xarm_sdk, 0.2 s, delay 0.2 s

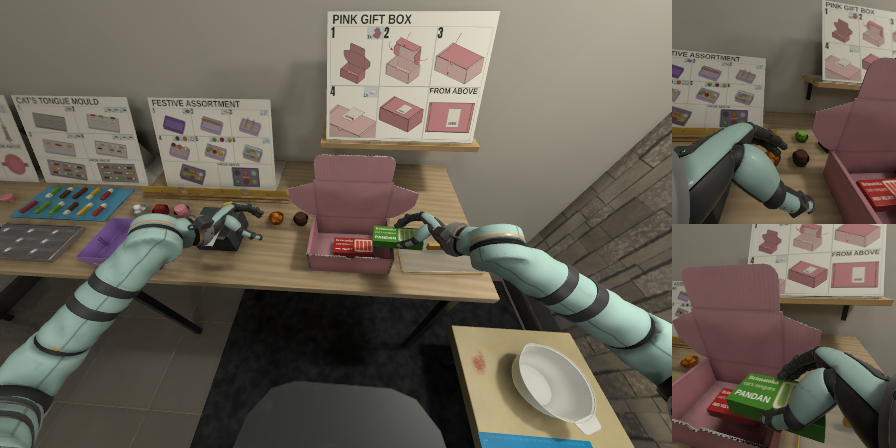R 481 -121 136, 10 70 -71, 99 -14 -1, 43, tips 11 12 105, 18 65 106, 3 70 106. L 488 221 143, 20 -74 -65, -97 -26 0, 64, tips 12 -1 105, 18 -77 105, 3 -78 105. Base. Head 4 42. Camera 147 5 558, 65 5 -76, 6 -100 -1
right.set_servo_cartesian([481.4, -120.6, 135.8, -179.4, -45.1, 81.4])
right.set_gripper_position(452)
right.move_thumb(10.7, 11.9, 104.6)
right.move_index(17.8, 64.9, 105.6)
right.move_middle(3.4, 69.8, 105.8)
left.set_servo_cartesian([487.6, 221.1, 142.7, 179.7, -49.7, -74.8])
left.set_gripper_position(671)
left.move_thumb(12.5, -1.2, 104.7)
left.move_index(17.7, -77.2, 105.5)
left.move_middle(3.0, -77.6, 105.3)
base.move(0.0, 0.0, 0.0)
head.move(3.7, 41.7)

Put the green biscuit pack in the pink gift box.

right.set_servo_cartesian([503.8, -23.9, 125.1, -179.6, -46.0, 87.6])
right.set_gripper_position(294)
right.move_thumb(12.7, 36.9, 98.6)
right.move_index(16.8, 50.7, 102.9)
right.move_middle(4.0, 55.4, 102.1)
left.set_servo_cartesian([487.5, 221.6, 142.7, 179.8, -49.8, -74.8])
left.set_gripper_position(669)
left.move_thumb(12.4, -1.2, 104.7)
left.move_index(17.7, -77.0, 105.5)
left.move_middle(3.0, -77.5, 105.3)
base.move(0.1, 0.1, 0.0)
